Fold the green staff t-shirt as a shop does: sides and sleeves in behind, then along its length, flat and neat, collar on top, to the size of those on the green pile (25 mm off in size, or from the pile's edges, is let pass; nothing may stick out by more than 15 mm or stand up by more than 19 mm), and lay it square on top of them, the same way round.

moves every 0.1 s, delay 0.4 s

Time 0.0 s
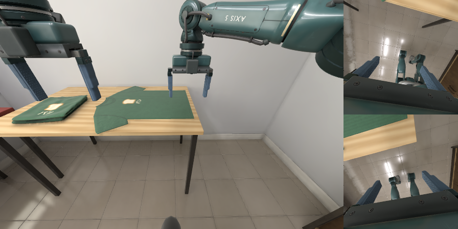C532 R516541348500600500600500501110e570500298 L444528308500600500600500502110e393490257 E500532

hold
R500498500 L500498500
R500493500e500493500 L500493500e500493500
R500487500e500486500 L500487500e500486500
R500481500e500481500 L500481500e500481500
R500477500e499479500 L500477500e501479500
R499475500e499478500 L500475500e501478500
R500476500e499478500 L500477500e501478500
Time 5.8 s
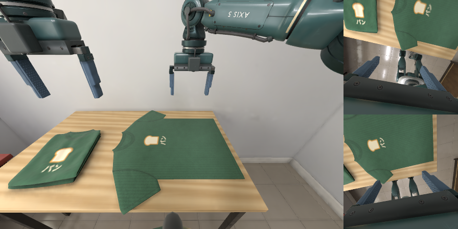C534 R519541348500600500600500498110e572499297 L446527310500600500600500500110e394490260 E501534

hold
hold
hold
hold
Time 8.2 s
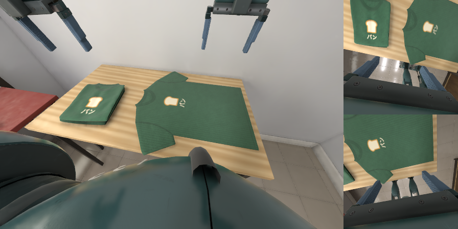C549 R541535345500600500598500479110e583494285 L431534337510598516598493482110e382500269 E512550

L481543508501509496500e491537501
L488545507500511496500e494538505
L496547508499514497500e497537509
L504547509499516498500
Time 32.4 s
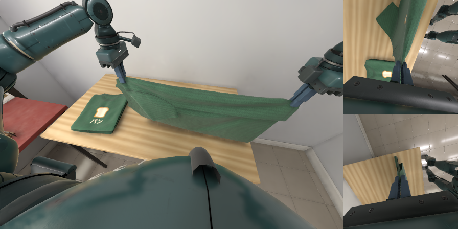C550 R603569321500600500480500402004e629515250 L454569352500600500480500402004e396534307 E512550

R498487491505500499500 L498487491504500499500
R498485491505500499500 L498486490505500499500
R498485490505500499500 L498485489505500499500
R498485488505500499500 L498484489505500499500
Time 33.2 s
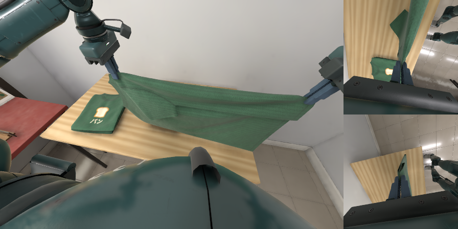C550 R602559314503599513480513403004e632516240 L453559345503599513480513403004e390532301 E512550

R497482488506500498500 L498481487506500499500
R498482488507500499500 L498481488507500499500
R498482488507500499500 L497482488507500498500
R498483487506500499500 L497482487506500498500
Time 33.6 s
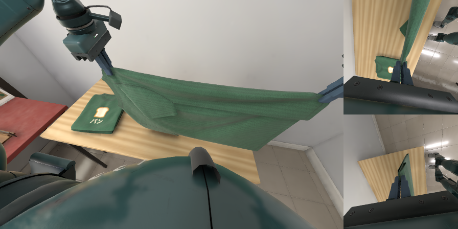C550 R601551308504597522480522405004e633518233 L451551339505597522481523405004e387530297 E512550

R497483488506500499500 L498483488506500499500
R498484489505500498500 L498484489506500499500
R498484489505500498500 L498484489505500499500
R498485490505500499500 L498485490505500499500
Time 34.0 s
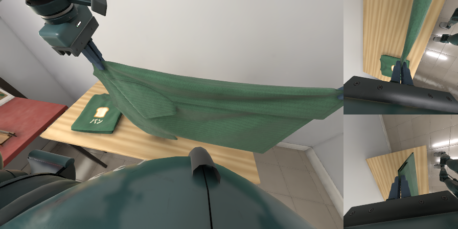C550 R600543303507595532481533407004e634520227 L450543334507594532481533407004e384529293 E512550

R498487491505500499500 L498486491505500499500
R498488492505500499500 L498487491504500499500
R499489492504501499500 L498490492503500499500
R499490493503500499500 L498491494503500500500
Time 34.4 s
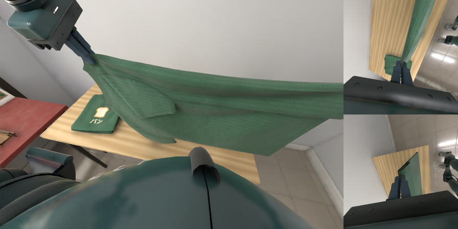C550 R599537298508592539482540410004e635521224 L449537329508592539482540410004e382527291 E512550

R499492495503500500500 L499492495503500500500
R499494496 L500493496503500499500e498496495
R500496497501500500500 L499496497
R500498499501500499500e499497496
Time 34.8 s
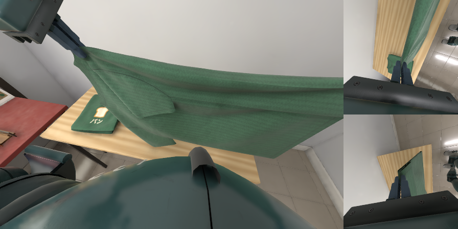C550 R598531294510589545482546413004e635522221 L448531325510589545483546413004e381526289 E512550

Re499497497 L500500500
hold
hold
hold
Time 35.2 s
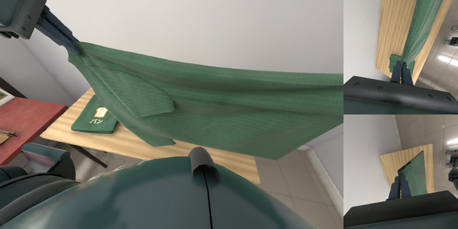C549 R598528292510587548482549415004e635522220 L448528323510587549483550415004e381524287 E512550

hold
hold
hold
hold
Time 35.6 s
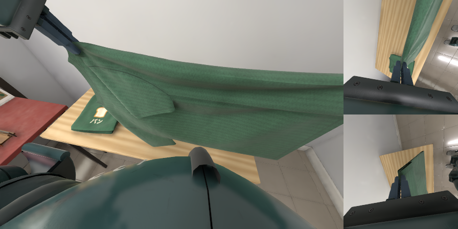C550 R598528292511587549483550415004e635522220 L448528323510587549483550415004e381524287 E512550

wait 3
R499501503 L499500503
R499502506 L498501507
R499502509499500500500 L497503509499500500500
R498502509 L497503509
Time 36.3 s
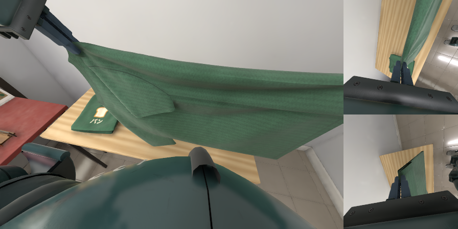C550 R598528292511587549483550415004e635522220 L448528323510587549483550415004e381524287 E512550

R497503510 L497503510500500501500
R498504510500500501500 L497504511500500501500
R498504511499500501500 L497504512499500500500
R498504513499500500500 L497504512
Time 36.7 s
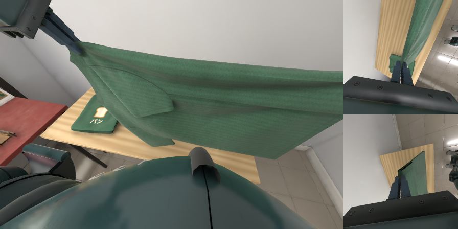C550 R597528295510587548483549415004e634520221 L447529326510587548483549414004e381525287 E512550

R498505513499500500500 L497506513499500501500
R499506513499500500500 L498506513499500501500
R501507514499500500500 L500506514499500500500
R502507514499500500500 L501507514499500500500
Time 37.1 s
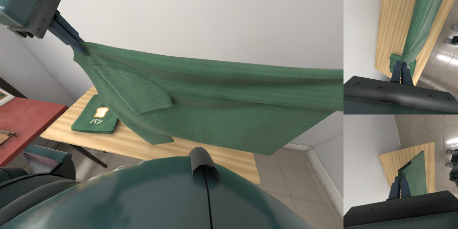C550 R596530299510588547482547414004e634518224 L446530331510588547483548414004e381526288 E512550

R502508514499500501500 L501509514499500501500
R503509514498500501500 L502510514498499501500
R503510515 L503510515
R503512515498500500500 L503511516499500500500
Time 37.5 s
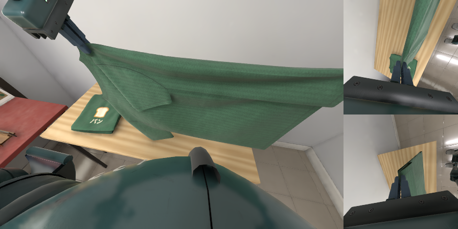C550 R596533306510589545482546413004e633516228 L446533337510589545482546413004e381527289 E512550

R503513515498500500500 L502513515498500500500
R504513515498500500500e498496508 L502514515498500501500
R504514515e497496509 L503514516498500501500
R503515516499500501500e498499510 L503515516498500501500
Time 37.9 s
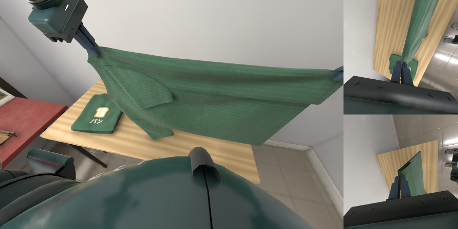C550 R597537311509590542482543412004e633515231 L447537342509590543482543412004e383528292 E512550

R503516516498500501500e498499511 L503517516498500501500
R504516516498500500500 L503517516498500500500
R504517516498500500500 L502517516498500500500
R503518516498500501500 L502517516498500501500
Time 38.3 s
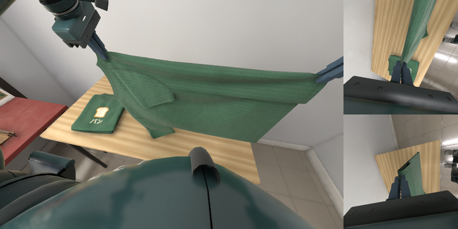C550 R599544319508592539482540410004e632513236 L448544350508592539482540410004e385530295 E512550

R503518516498500501500 L503518516498500501500
R504518516497500500500 L503518517498500501500
R504517516498500500500 L502518517498500501500
R504517516498500501500 L502517516498500500500e507500507
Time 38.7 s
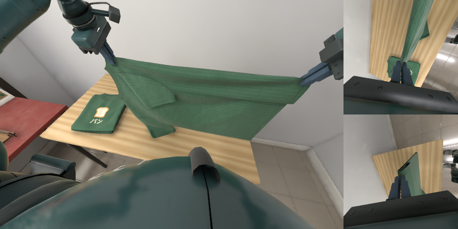C550 R600551326507593536481536409004e631513241 L450552357508593535481536409004e388532299 E512550

R504517516498500501500 L503517516498500500500e508501508
R503517516498500500500 L503516516498500501500
R503516516498501500500 L503517516
R504516516498501500500 L502516516499500500500
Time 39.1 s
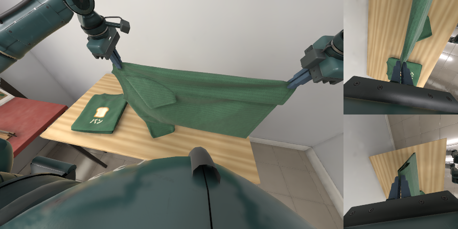C550 R602560334507595532481533407004e629514247 L451560365507595532481532407004e391534302 E512550

R503516515498500500500 L502516515498499500500
R503516515498500500500 L503516515498499501500
R504515515498500501500 L503516515498500501500
R504515515 L502515515498500501500
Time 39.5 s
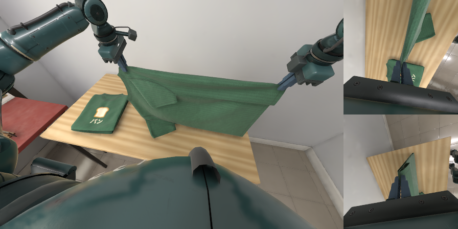C550 R603567341506596528480529406004e627515255 L453567372506596529481529406004e395535306 E512550

R503514514499500500500e492502515 L502514514
R503514513498500500500 L502514513499500500500
R503513513498500500500 L502514513498500500500
R503514513498500500500 L502514513498500501500
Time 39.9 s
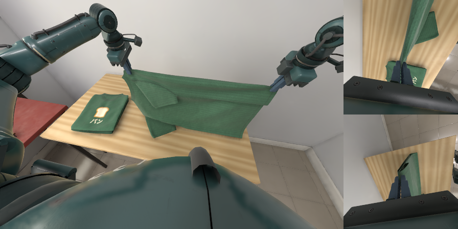C550 R604573347505597526480526406004e624517262 L454574378505596526481526405004e399537310 E512550

R503513512 L502513512
R502512511499500500500 L502512511499500501500
R502511511498500500500 L501511510498500500500
R502511511 L501511510
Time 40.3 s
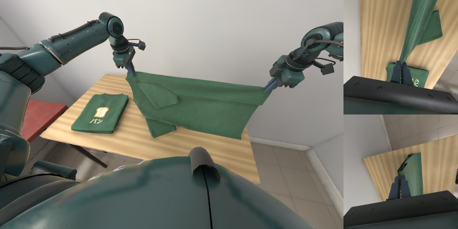C550 R606580354505597523480523405004e621518268 L455581385505597523481523405004e404539314 E512550

R502511509499500501500 L502510510499500500500
R503510508499500501500 L502509509499500501500
R502509508499500500500 L501509508499500501500
R502508508 L501509507499500501500
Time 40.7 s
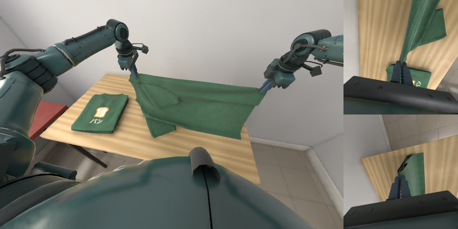C549 R607586359505598520480521404004e617521274 L456586390505598520481521404004e410541317 E512550

R501507507499500500500 L500508507
R502507506 L501506506499500500500
R502506505499500500500 L501505505
R501505504 L501505505
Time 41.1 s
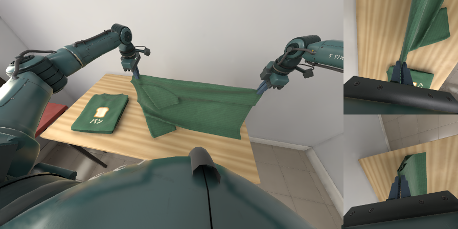C549 R607590362504598519480519404004e614525279 L457590394504598519480520404004e414543319 E512550

R501503502
R500501501
hold
hold
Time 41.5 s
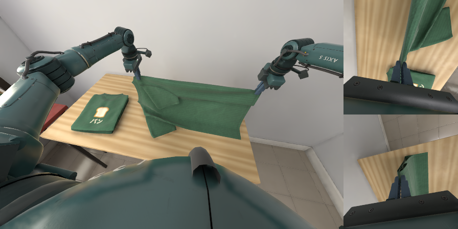C550 R608593366503598518480518404004e611527282 L458593397504598518480518404004e418544321 E512550

hold
hold
hold
hold
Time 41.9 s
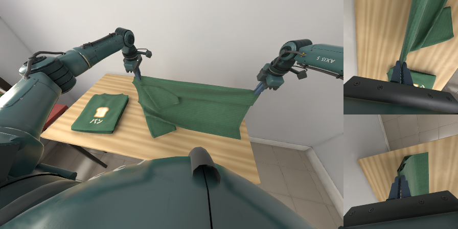C550 R608594366503598518480518404004e611528283 L458594397504598518480518404004e419544321 E512550

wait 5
R501499502 L500500502
R501499504502500499500 L500500505502500500500
R501500506503500499500 L501500507503500500500
R502500508504500499500 L501500508504500500500
R503500509504500499500 L502499509505500499500e501498502
R503499510505500499500 L502499510505500499500e501498501
R502499511506500499500 L501499511506500499500e501499502
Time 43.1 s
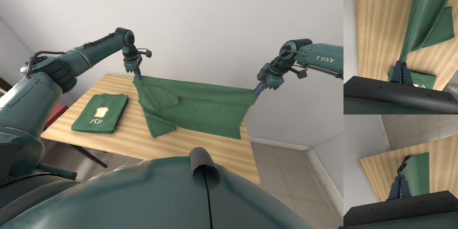C550 R608594367504598519480519404004e611528283 L458594398504598519480519404004e419544321 E512550

R503499512506500499500 L502499512506500499500
R503499513506500498500 L501499513506500499500
R503499513507500498500 L502499514507500499500
R503500513507500499500 L502499514507500499500
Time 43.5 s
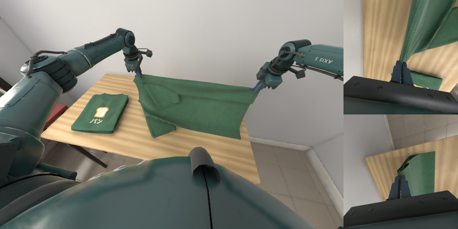C550 R609594371505597525481526405004e610529283 L459594402505597525481526405004e420544321 E512550

R503499513507500499500 L502499513507500499500
R503499514507500498500 L502499513507500499500
R503499513506501498500 L502500512506500499500
R503499511506501499500 L502500512506500499500
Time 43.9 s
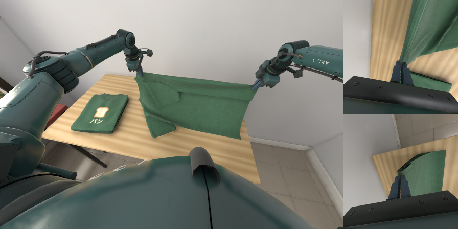C550 R610593376507594533481534408004e610530284 L460593407507594533481534408004e421544322 E512550

R503499510506500499500 L501499511506500500500
R503499509505500499500 L501499509505499500500
R502499508504500499500 L501499508504499499500
R502499507503500499500 L500499507504500499500
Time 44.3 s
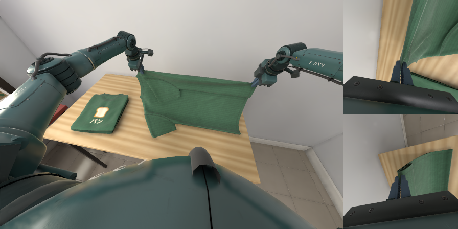C550 R612593382509590543482544412004e609531285 L461593414509590543482544412004e422545322 E512550

R501499506503500499500 L500499505503500500500
L500499503502500500500
hold
L500500500
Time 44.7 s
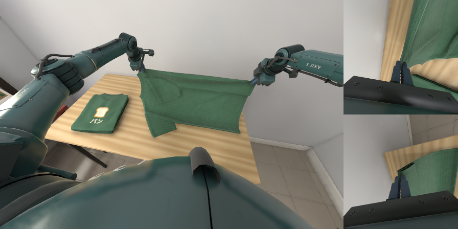C550 R613593387510586550482551416004e608532285 L462593418510586550483551415004e423546322 E512550

hold
hold
R501500500
hold
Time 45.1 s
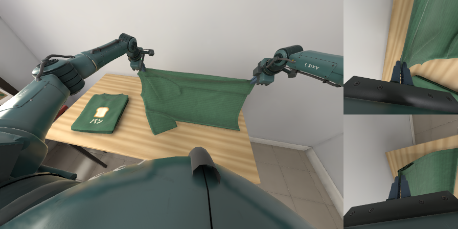C550 R613593388511585552483553417004e608533286 L462593419511585552483553417004e423546322 E512550

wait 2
R500500497 L499500498
R499500494 L498501495499500500500
R499501493499500500500 L498501493
R499501492 L498501492499500501500
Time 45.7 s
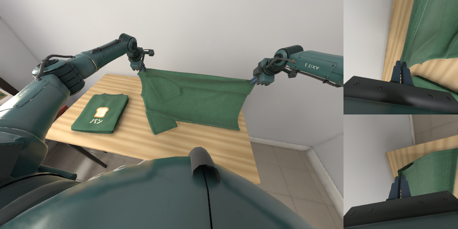C550 R613593388511585552483553417004e608533286 L462593419511585552483553417004e423546322 E512550

R499502492498500500500e503494497 L498503491499500501500
R499503491 L498503491498500500500
R498503490498500501500 L497503491498500500500
R498504490 L498504490498500501500
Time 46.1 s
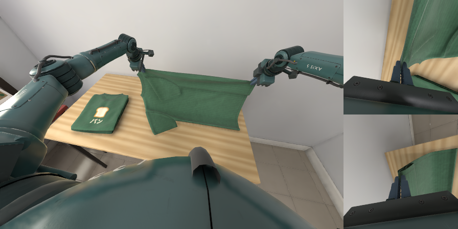C549 R612593386511585551483552416004e609532284 L462593418511585551483552416004e421547322 E512550

R498504490498500500500 L498505490498500501500
R498505489498501500500 L497505490
R498506489 L497506490499500500500
R498507489499500500500 L498507490
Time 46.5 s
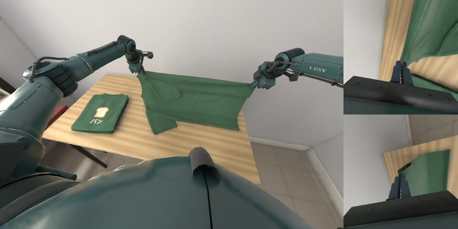C550 R612595382510587549483550415004e611530282 L461595413510587549483550415004e418547320 E512550

R499509490 L498509490
R499511491 L498511490
R498512490 L498512490
R498513489 L497513490
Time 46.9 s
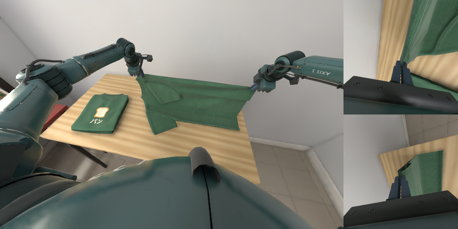C550 R611597377510588547482548414004e614530280 L460597409510588547483548414004e414548318 E512550

R498513489 L497512490e492502496
R498513489501500500500 L498512489e492501496
R498512488 L497512489501500500500
R498512488502500500500 L497512489502500500500
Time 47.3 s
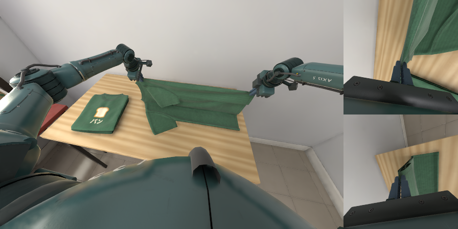C550 R610601373510588546482547414004e616530277 L459602404510588546483548414004e410550316 E512550

R497512488 L497513488502500500500
R497513488502500499500 L498513488502500500500
R498513488502500499500e507510492 L497513488502500500500
R498512487502500500500 L497513488502500500500
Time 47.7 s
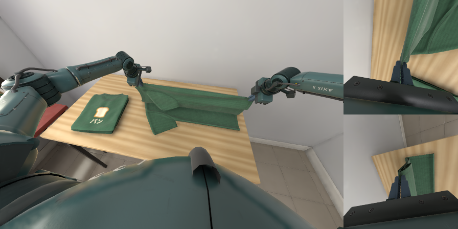C550 R609607368510588547482548414004e619531275 L458607400510588547483548414004e406551314 E512550

R498512487502500500500 L497513487502500500500
R498512488502500499500 L497513487502500500500
R497513487502500499500 L496513488502500500500
R497513487502500500500 L497513488502500500500
